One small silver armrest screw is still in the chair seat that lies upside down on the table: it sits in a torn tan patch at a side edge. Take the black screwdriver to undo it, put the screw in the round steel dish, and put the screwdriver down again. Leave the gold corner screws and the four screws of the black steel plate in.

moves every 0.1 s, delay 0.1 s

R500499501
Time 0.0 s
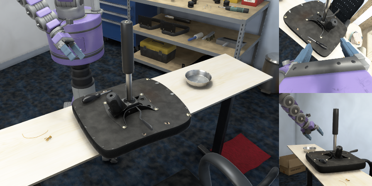C534 R430639523564565459482460410094e357552568

B503497500
B512490500
B524480500
B534471500
B541465500
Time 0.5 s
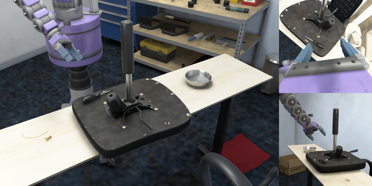C534 R425640514563565459482460410094e348553560

B544462500
B544463499
B540467499
B534473500
B524481500
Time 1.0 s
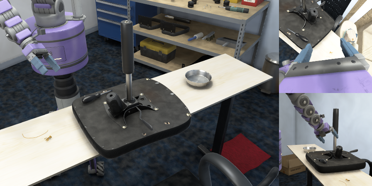C534 R406639490564565459482461410094e332552536

R504498503 B512491500
hold
hold
hold
hold
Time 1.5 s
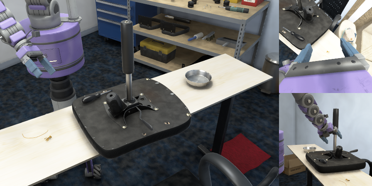C534 R405639487564565459482461410094e332551532

hold
hold
hold
hold
hold
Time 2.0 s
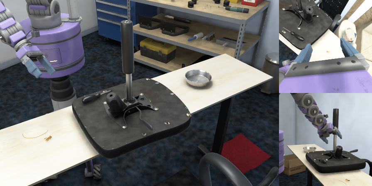C534 R404639487564565459482461410094e330552533

R500500501
R500505501e500507500
R501513501e500516500
R501521502e501522498
R501524501e503522495
R500523501e503522496
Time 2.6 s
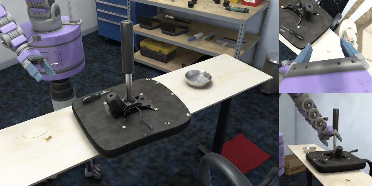C534 R404647487564565459482461410094e331560532

R501519501e500521501
R500512501e496520506
R501505501e496511505
Re499503501
hold
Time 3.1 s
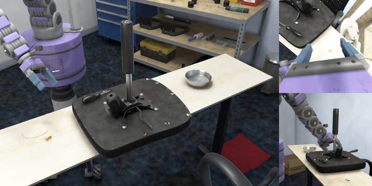C534 R404654487564565458482460410094e330567533

hold
hold
R484499494499501506497
R465499487498503512495
R449496481498504516500
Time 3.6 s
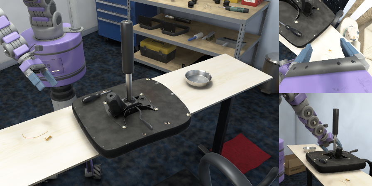C534 R400655485560568457483459410094e331563533

R440493478498505519500
R433490480500507521500
R432486483501507521495e503470507
R432481486501508519500e495478513
R432478491503508519500e494481514
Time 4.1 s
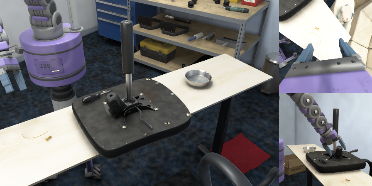C534 R367651475529583452489453412084e327552540

R433475495505508518500e494483513
R434473499507508517495e496482510
R437469504510509516500e498484507
R442469508514508513497e501483499
R467482509520503506500e509488481
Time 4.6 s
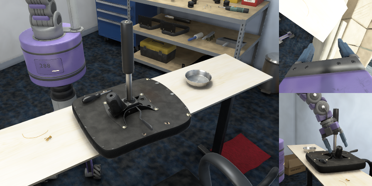C534 R332637474497593462490462408076e323545546

R495494507523499498500e517493464
R520505502523494493500
R540517498520490488500
R553527496517487484495
R555532498514487483500
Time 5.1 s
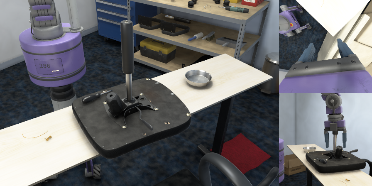C534 R337640475510600500498500400072e334550525

R553530499512487483500
R553529502510488482500e528532460
R554530503509488482496e522530461
R555531508509488480500e521537464
R558530511509488478497e524545466
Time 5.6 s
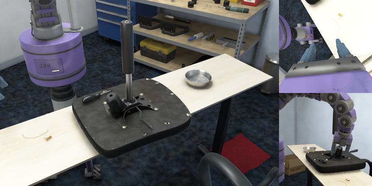C534 R365657476538589526524518405067e349568504

R560528515509488477500e524547470
R560526519509489475497e519549471
R560523522509490474500e516549473
R559519524509490473500e512548472
R560514529509491471500e512550474
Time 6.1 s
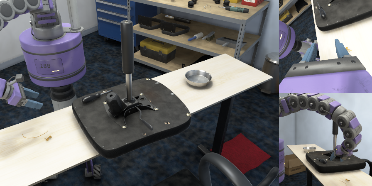C534 R398672484564559550552516416061e359593489

R557511531509493469495e515557482
R547505527508495473500
R532501520506497481500
R517499512503499490500
R506498506502500496500
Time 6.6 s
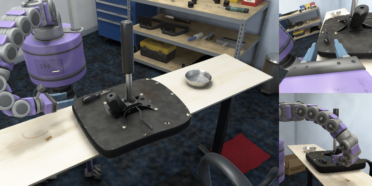C534 R422676497575520563565501424056e367614484

Re492504496
Re493501495
hold
hold
R502503503500500499500
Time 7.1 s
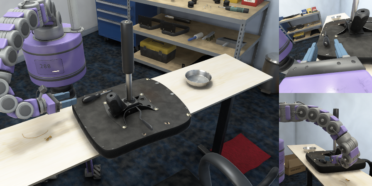C534 R423676498575517564565500424056e366614483

R505508506501500498500
R508512509502500498500
R511514512502500498500
R512515513502500498500
R513513513501500498500
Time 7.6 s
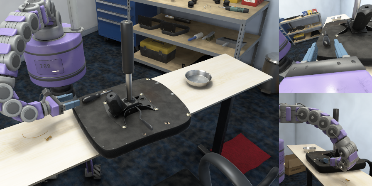C534 R427682502576513564565500424056e369623484

R514511513501500498500
R515508513
R512505511
R507501508
R503499504
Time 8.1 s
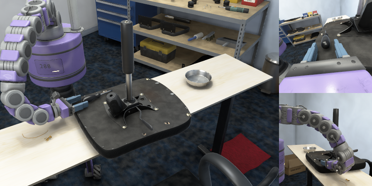C534 R434687508576510564565500424056e374627485

hold
hold
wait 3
R499498502
hold
R499498501
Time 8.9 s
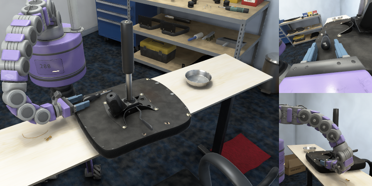C534 R434687509576510564565500424056e374626485

hold
R499498501
R499498501500500500491
R501498502
R503499504
R504499504
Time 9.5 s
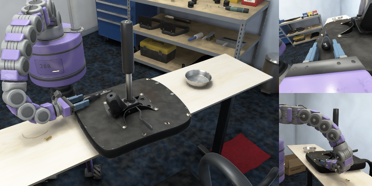C534 R435687509576510564565500424047e375626485

R504499504501501500500
R504499504
R504498504500500499500
R504498504
R503499504500500500500
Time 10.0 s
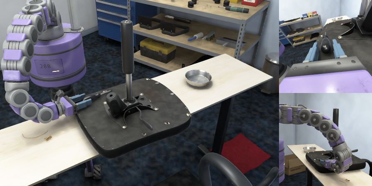C534 R438687511576509564564500423047e377626485

hold
hold
R499498500500500500460
R499498501500500500460
R499499501500500500460
